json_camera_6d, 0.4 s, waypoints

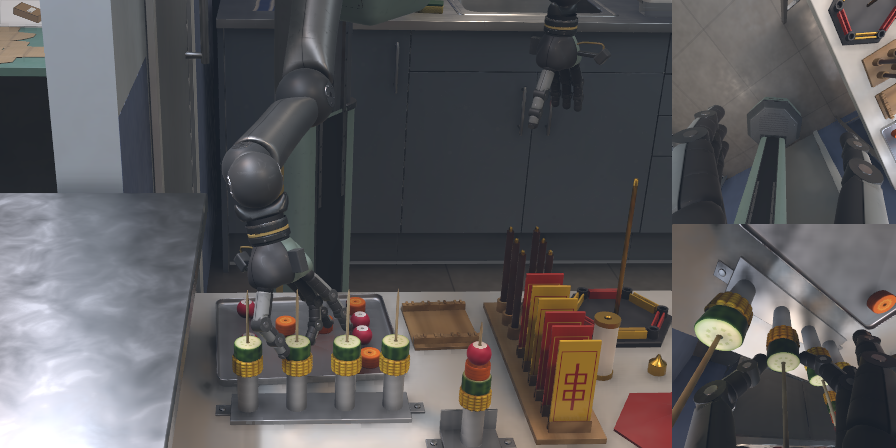R -56 163 1448, 24 96 15, 70 -27 66, 34, tips 0 -27 144, 23 83 143, 0 24 146, -23 78 145. L 402 -213 1918, -2 91 41, -57 32 -75, 126, tips 0 76 145, 23 -74 147, 0 -74 147, -23 -74 147. Base. Camera 855, 2 -91 -41
{"right": {"position": [-0.056, 0.163, 1.448], "rotation": [-0.674, 0.053, 0.737, 0.700, -0.274, 0.660], "gripper": 0.034, "thumb": [0.000, -0.027, 0.144], "index": [0.023, 0.083, 0.143], "middle": [0.000, 0.024, 0.146], "ring": [-0.023, 0.078, 0.145]}, "left": {"position": [0.402, -0.213, 1.918], "rotation": [0.819, 0.251, -0.515, -0.573, 0.321, -0.754], "gripper": 0.126, "thumb": [0.000, 0.076, 0.145], "index": [0.023, -0.074, 0.147], "middle": [0.000, -0.074, 0.147], "ring": [-0.023, -0.074, 0.147]}, "base": [0.000, 0.000, 0.000]}

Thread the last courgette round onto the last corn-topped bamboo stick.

{"right": {"position": [-0.056, 0.161, 1.446], "rotation": [-0.670, 0.055, 0.741, 0.703, -0.275, 0.656], "gripper": 0.038, "thumb": [0.000, -0.029, 0.145], "index": [0.023, 0.082, 0.144], "middle": [0.000, 0.027, 0.146], "ring": [-0.023, 0.078, 0.145]}, "left": {"position": [0.402, -0.213, 1.918], "rotation": [0.819, 0.250, -0.516, -0.573, 0.320, -0.754], "gripper": 0.126, "thumb": [0.000, 0.076, 0.145], "index": [0.023, -0.074, 0.147], "middle": [0.000, -0.074, 0.147], "ring": [-0.023, -0.074, 0.147]}, "base": [0.000, 0.000, 0.000]}
